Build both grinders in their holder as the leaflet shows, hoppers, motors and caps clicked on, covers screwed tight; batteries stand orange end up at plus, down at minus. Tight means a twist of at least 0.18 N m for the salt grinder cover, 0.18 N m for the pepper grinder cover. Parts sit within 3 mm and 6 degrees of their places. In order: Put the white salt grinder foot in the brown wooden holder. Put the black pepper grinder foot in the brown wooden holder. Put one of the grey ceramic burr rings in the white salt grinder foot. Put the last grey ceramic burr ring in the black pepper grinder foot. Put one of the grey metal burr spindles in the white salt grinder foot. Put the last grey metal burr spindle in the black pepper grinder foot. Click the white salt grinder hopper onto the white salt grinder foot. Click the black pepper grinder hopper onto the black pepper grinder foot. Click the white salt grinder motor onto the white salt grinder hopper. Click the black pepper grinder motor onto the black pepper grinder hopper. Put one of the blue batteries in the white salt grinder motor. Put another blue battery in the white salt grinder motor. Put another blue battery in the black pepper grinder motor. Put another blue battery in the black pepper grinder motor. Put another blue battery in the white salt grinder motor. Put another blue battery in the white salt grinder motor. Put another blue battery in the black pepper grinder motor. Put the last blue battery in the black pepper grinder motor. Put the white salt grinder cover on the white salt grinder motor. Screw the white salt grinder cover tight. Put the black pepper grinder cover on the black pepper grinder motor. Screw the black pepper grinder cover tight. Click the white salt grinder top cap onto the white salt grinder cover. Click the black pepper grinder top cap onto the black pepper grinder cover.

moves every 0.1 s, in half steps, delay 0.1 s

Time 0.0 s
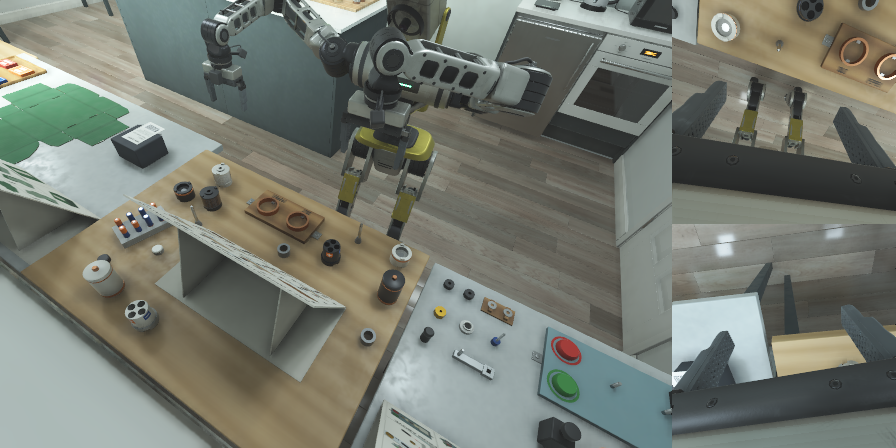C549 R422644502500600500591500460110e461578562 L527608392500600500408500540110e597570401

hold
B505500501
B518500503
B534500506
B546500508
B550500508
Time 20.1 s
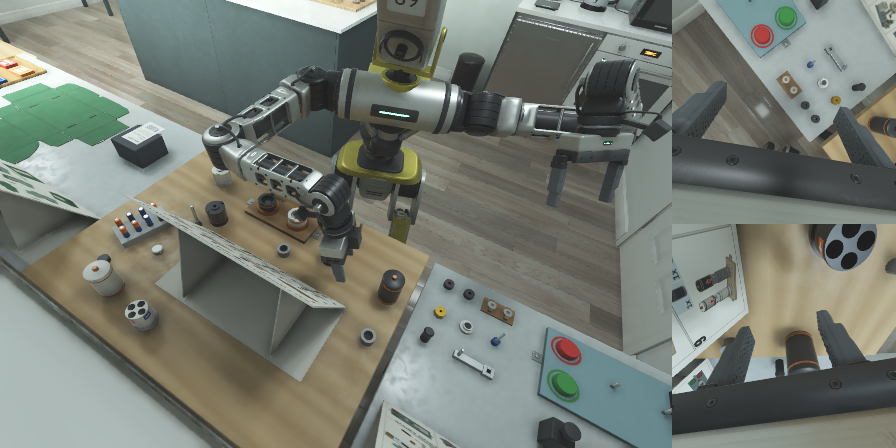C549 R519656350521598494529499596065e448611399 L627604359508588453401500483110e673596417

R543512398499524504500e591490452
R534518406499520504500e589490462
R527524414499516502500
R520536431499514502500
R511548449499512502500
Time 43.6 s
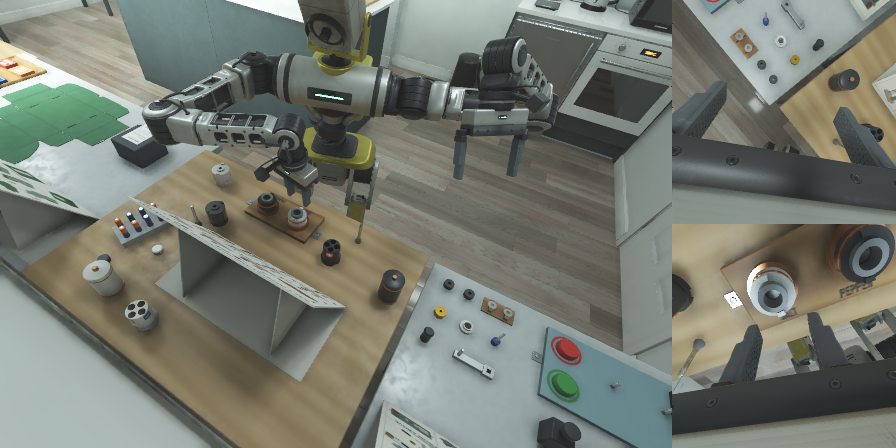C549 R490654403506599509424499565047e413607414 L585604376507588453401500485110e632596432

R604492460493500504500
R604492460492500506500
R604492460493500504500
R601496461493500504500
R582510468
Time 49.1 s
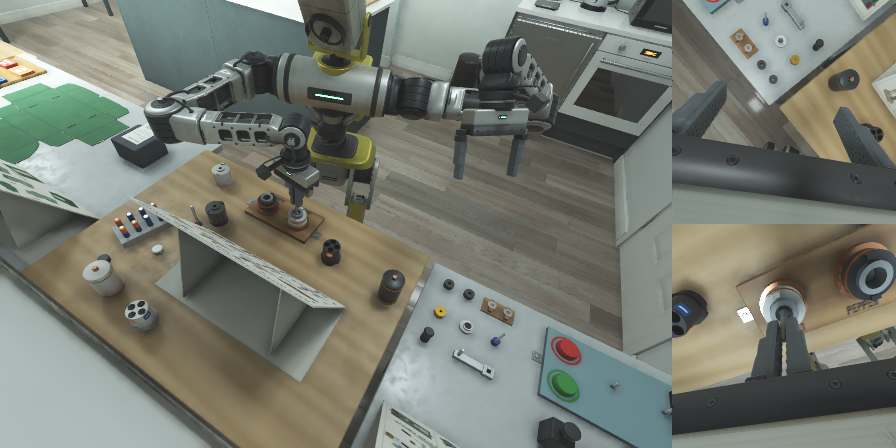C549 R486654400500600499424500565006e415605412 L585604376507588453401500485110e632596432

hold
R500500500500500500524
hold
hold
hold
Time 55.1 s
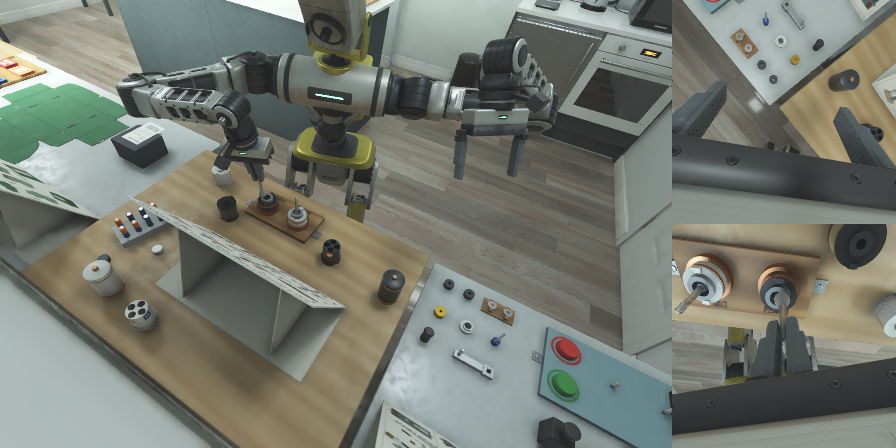C549 R461646413513598515402510519006e390606436 L585604376507588453401500485110e632596432

hold
hold
hold
hold
hold
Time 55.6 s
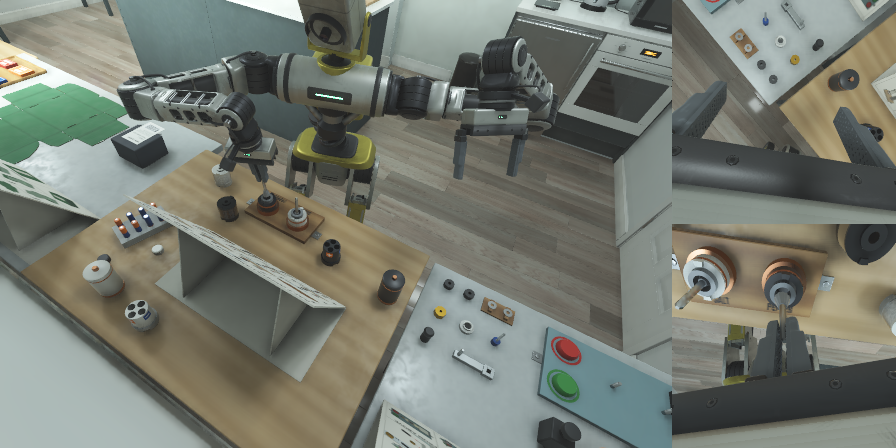C549 R463647414513598516402510518006e391606435 L585604376507588453401500485110e632596432

hold
hold
R500506500
R500512500
R500512500
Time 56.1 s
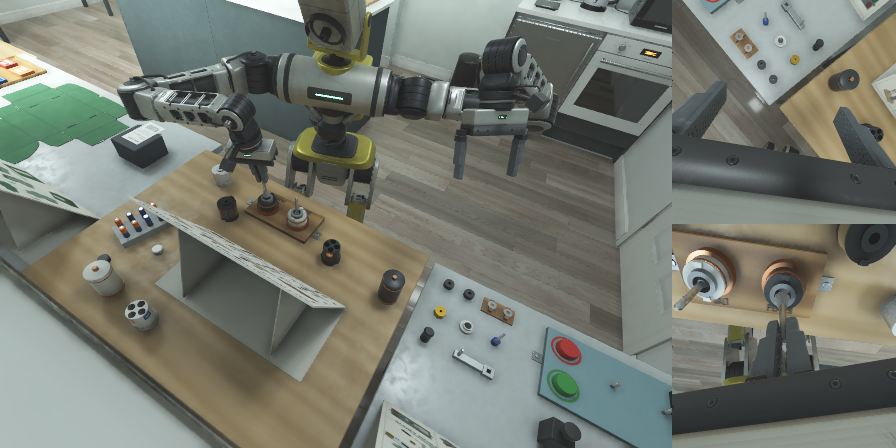C549 R463647413513598516402510518006e391606435 L585604376507588453401500485110e632596432

R500508500
R498504499
R498502499
R501504498500500506500
R504510499502500513500
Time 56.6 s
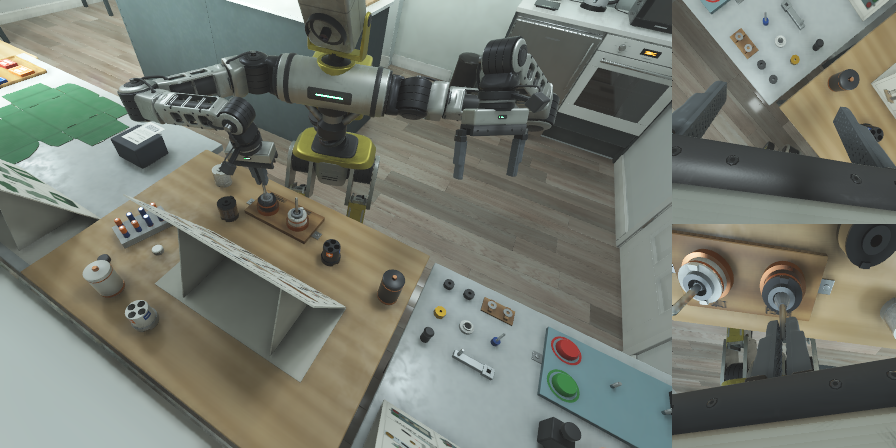C549 R462649413512598516402509518006e391608435 L585604376507588453401500485110e632596432

R507516498502500513500
R507520498503500511500
R504518499
R502514501
R500508500
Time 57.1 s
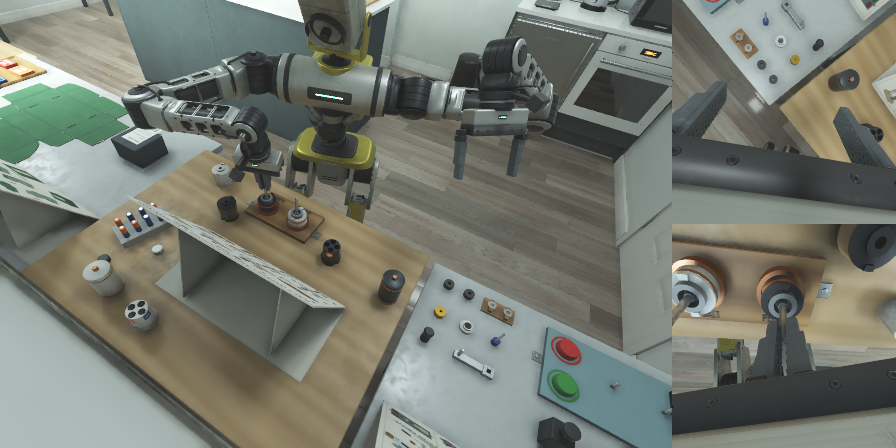C549 R464654413503598518402500519006e395608430 L585604376507588453401500485110e632596432

hold
hold
R500502500500500500540
R500502500500500500540
R500502500500500500540
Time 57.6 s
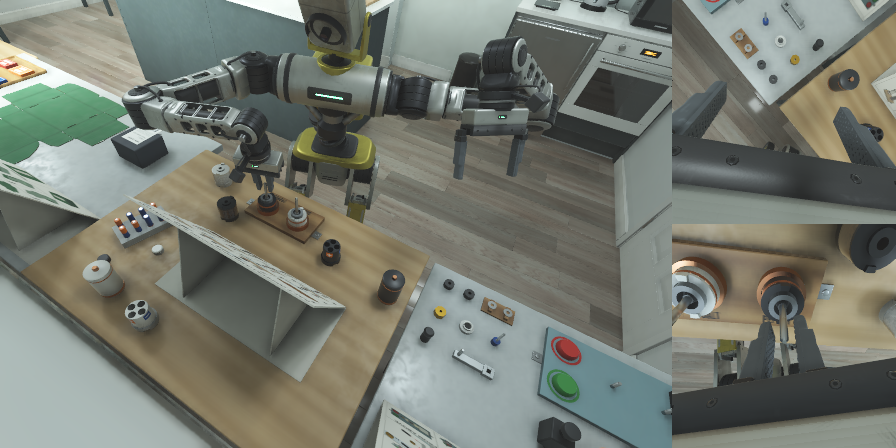C549 R464654413503598518402500519036e395609430 L585604376507588453401500485110e632596432

R500500500500500500523
hold
hold
R499482502
R499452502500502500500e501470498
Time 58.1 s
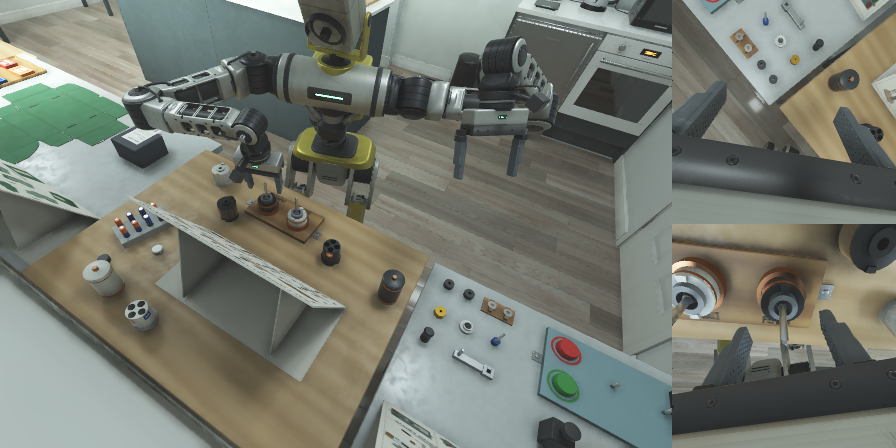C549 R464654413503598518402500519070e395609430 L585604376507588453401500485110e632596432

R477444508504514499500
R442458520511530497500
R416480536516542494500
R411500547517550492500
R418512553517552491500
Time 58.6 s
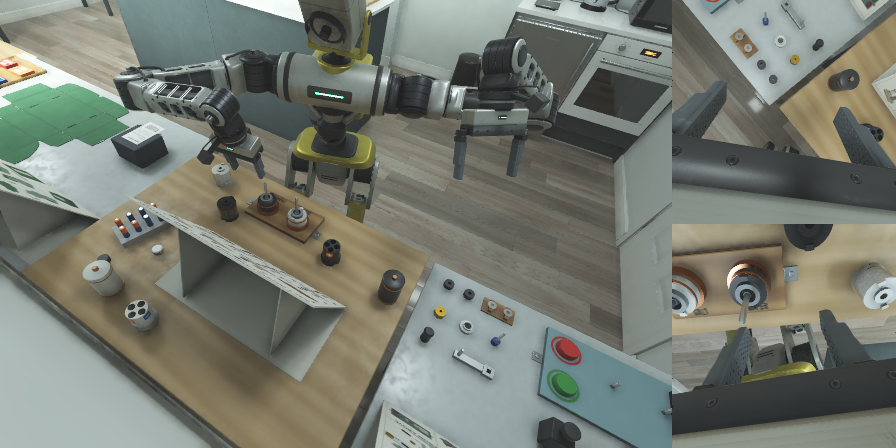C549 R450644419512596524409501542070e387604442 L585604376507588453401500485110e633596432

R425516555517552491500
R431518557515550490500
R439520557512546489500
R451522554510540488500
R461524547509532490500
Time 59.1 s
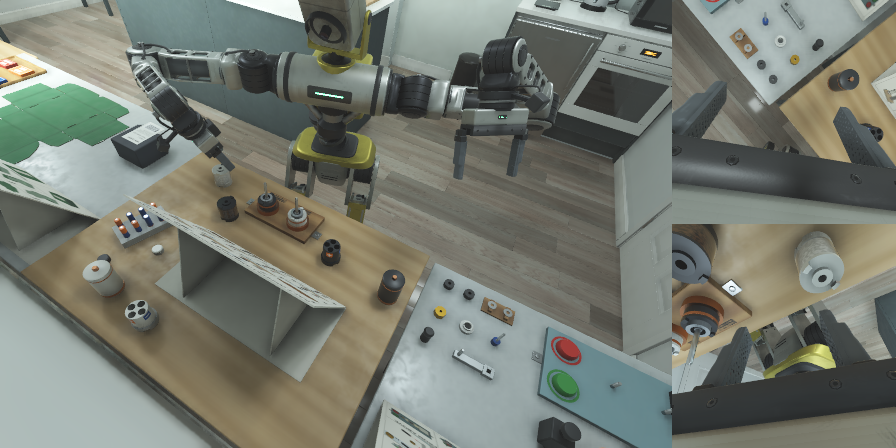C549 R432649434534590526438501579070e378604479 L585604376507588453401500485110e633596432

R470530537506526493500
R479542529504522495500e512496558
R487538521504516495500
R493520508
hold
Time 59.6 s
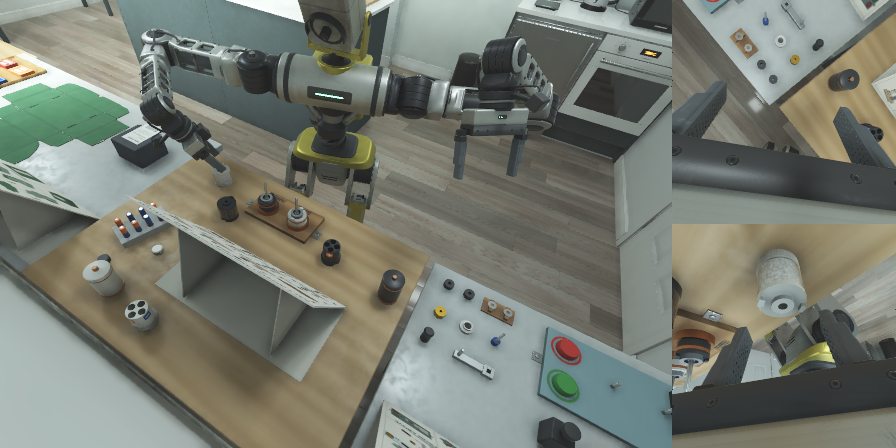C549 R426657442545586522456500590070e382602499 L585604376507588453401500485110e632596432

hold
hold
R499516502
R501534502
R499544502
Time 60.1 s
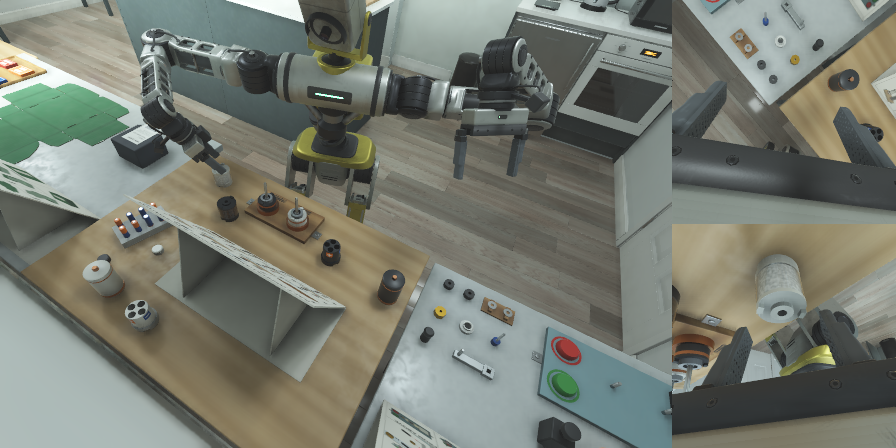C549 R426660443545586522456500590070e382602499 L585604376507588453401500485110e632596432

R500544500
R500534500
R500522500
R500512500
hold
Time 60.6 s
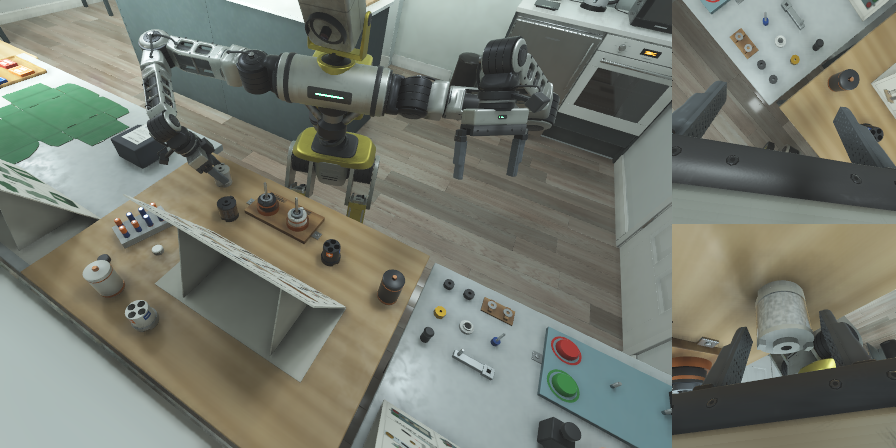C549 R426669443545586522456500590070e381602497 L585604376507588453401500485110e632596432

hold
hold
R500500500500500500473
hold
hold
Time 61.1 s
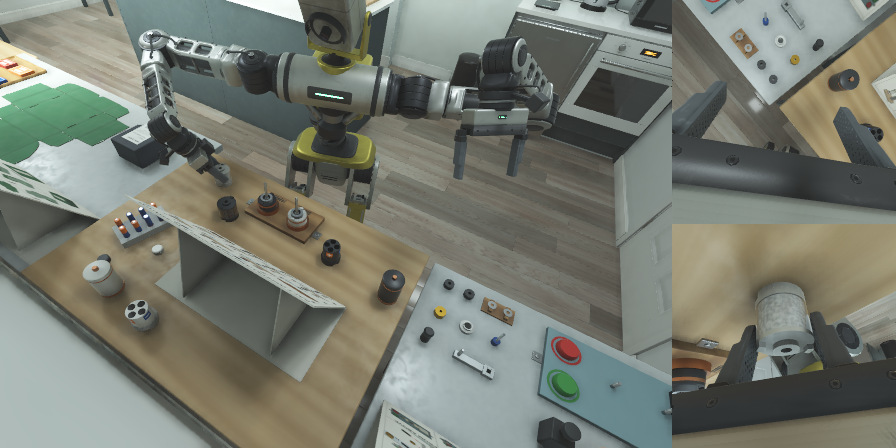C549 R426669443545587522456500590051e381602497 L585604376507588453401500485110e632596432

hold
R501480498
R504446493500502500500
R518418480500508500500
R539408459500512500500
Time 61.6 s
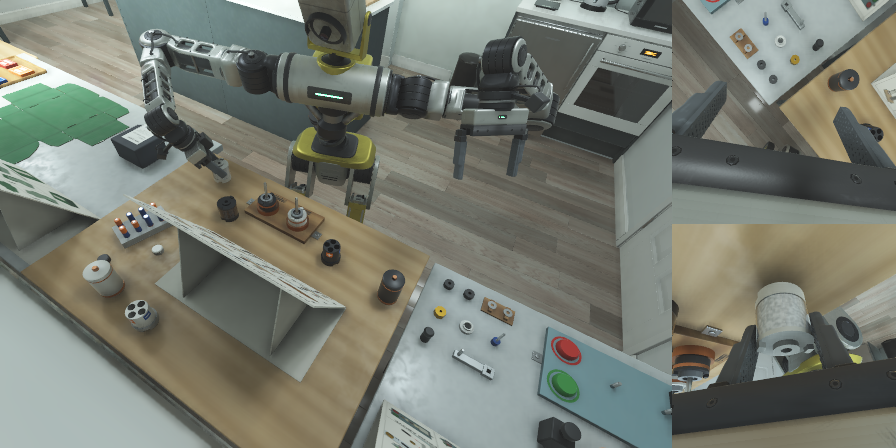C549 R427662441545587521457500590051e381602498 L585604376507588453401500485110e632596432

R557416442500514500500
R568430432501518498500
R579440430501520498500
R586446427501520498500
R592450429500520500500e507494383 Le500500500
